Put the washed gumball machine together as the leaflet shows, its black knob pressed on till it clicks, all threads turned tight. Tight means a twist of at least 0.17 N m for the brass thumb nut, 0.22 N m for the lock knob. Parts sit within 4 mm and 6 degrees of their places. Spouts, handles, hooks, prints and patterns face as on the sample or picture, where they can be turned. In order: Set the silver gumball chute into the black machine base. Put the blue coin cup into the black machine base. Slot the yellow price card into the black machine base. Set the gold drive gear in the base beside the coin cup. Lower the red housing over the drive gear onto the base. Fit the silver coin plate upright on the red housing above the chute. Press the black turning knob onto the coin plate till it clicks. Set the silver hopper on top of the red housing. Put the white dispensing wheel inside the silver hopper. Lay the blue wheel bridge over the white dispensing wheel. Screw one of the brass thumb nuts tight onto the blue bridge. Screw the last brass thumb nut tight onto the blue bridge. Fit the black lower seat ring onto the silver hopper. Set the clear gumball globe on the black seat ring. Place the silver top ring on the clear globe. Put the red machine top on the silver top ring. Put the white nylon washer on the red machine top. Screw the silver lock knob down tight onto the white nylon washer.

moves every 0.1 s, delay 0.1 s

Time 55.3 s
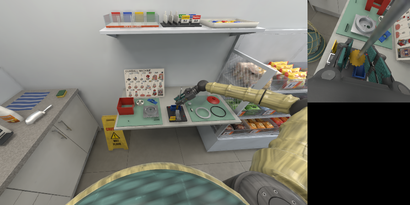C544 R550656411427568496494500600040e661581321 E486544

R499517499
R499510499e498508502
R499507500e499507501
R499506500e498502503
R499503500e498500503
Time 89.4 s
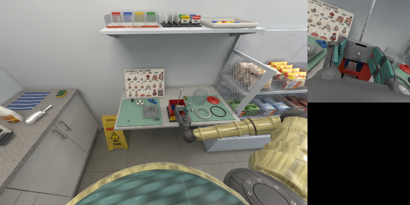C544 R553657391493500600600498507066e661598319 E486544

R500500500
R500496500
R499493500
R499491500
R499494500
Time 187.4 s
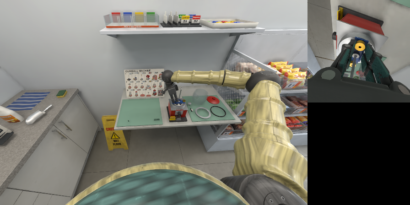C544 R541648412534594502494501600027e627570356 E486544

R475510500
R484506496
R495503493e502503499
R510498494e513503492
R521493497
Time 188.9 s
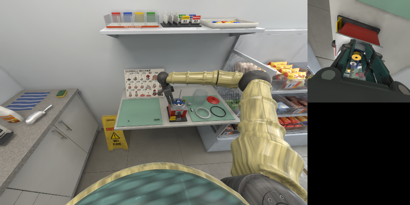C544 R534651411535594501494501600026e622571360 E486544

R510497494
R521492497
R525491498
R524490499
R515493499
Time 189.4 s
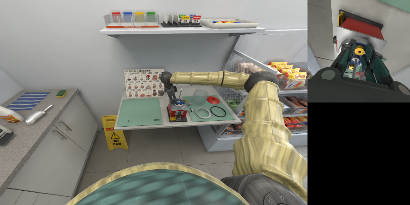C544 R541649410534594502493500600027e627571356 E486544

R506496498
R502498497
hold
R501499498
R499499502
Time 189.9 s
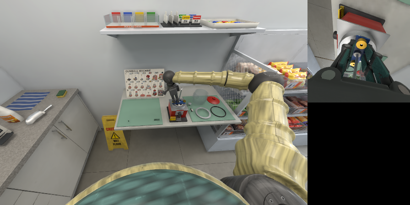C544 R545647410534594503494499600027e630570353 E486544

R497500506
R488503506
R479507502
R474509501
R475509500e482506512
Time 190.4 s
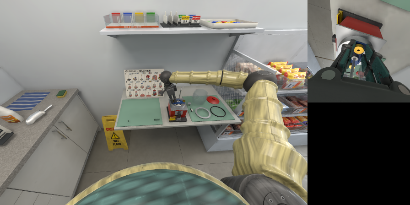C544 R539649412535594501494501600026e626570357 E486544

R484506496
R495503493
R510497494
R521493497
R525490499
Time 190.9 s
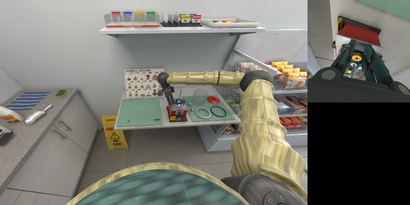C544 R537650410535594502494500600026e623571358 E486544

R524490500
R515493504
R504497507
R489503505e491505507
R478507502
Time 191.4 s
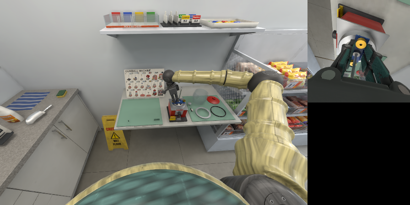C544 R544647412534594502494500600027e629569355 E486544

R473510501
R475509500
R484506496
R495503493
R510498494
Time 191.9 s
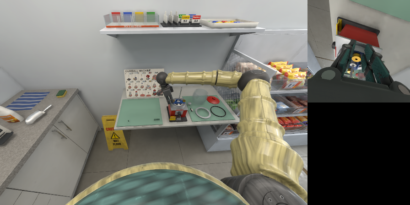C544 R534650411535594502494500600026e621571360 E486544

R521493497
R526490499
R524490500
R515493504
R504497506
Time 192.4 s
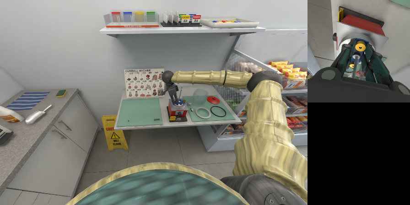C544 R544647410534594502494500600026e628569355 E486544

R489503505e491504507
R478507502e484507512
R474509501
R475509500
R484507496
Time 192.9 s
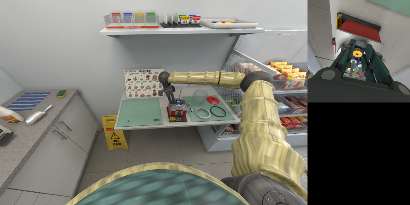C544 R536650412535594501494501600026e624572358 E486544

R495502493
R510497494
R521493497
R526490498
R524490500
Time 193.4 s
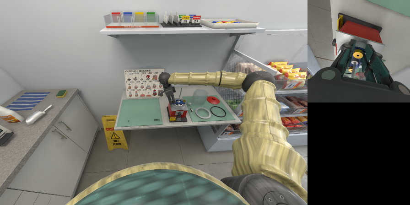C544 R539650410534594502493500600026e625571357 E486544

R515493504
R504497507
R489502505
R478507502e485506511
R474510501
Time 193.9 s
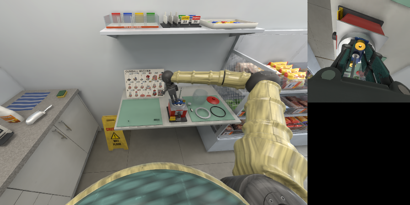C544 R541648412534594502494501600026e627570356 E486544

R475510500
R483507496
R494502493
R509497494
R521492497
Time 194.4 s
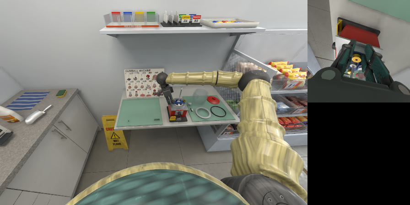C544 R534651410535594502494500600026e622571360 E486544

R526490499
R525491499
R517494499
R509497498
hold
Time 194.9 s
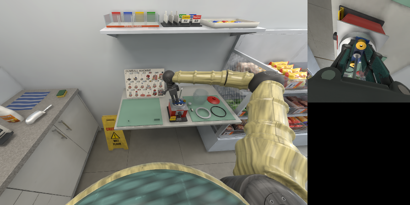C544 R544647410534594503494500600027e630569354 E486544

hold
hold
R499500503
R497501507
R488504505e491505507
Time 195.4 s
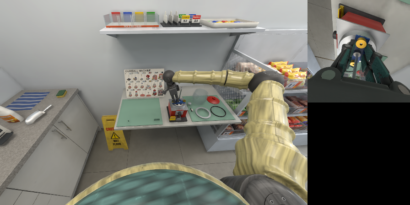C544 R544647411534594502494500600026e629569354 E486544

R479507501
R475509500
R477508499500497501504
R487505495500480504500
R498501491499463506500
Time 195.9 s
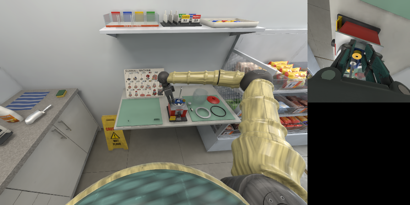C544 R535650411534594503489501599031e623570359 E486544

R506498488499453504500e530501479
R506498490500453502489
R502500495500469501500
hold
hold
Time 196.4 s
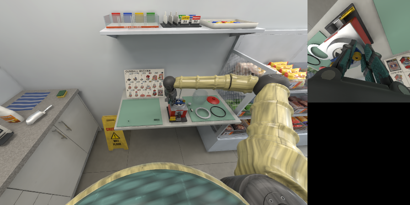C544 R537651407520596521428500570023e634571351 E486544

R499500500500502500500
R498500501500512500495
R497500503500523500500
R496500505500529500500
R496500505500532500500e484505512
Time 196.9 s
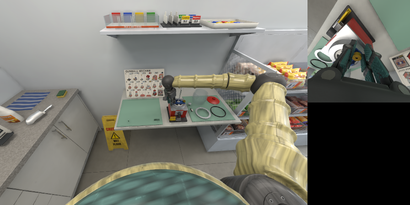C544 R536651408525596516445500583023e632571352 E486544

R497500506500534500500
R498500506500534500500
R499500505501530500500
R499500504501524500500
R500500502501514500500
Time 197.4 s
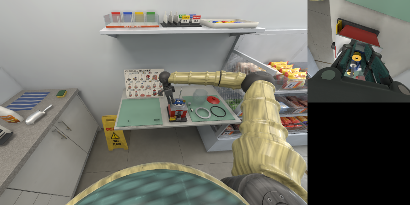C544 R535651411530596500499500600024e624572358 E486544

R500500501500505500500
hold
hold
R500500502500512500500e499506501
R500500504500522500500
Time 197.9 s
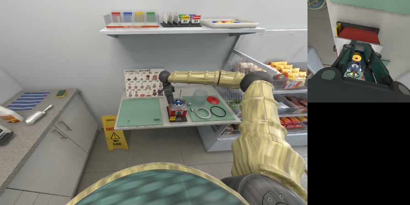C544 R535651412529596497510500600023e623572359 E486544

R501500503500518500500
R500500501
hold
hold
R500500501500514500500
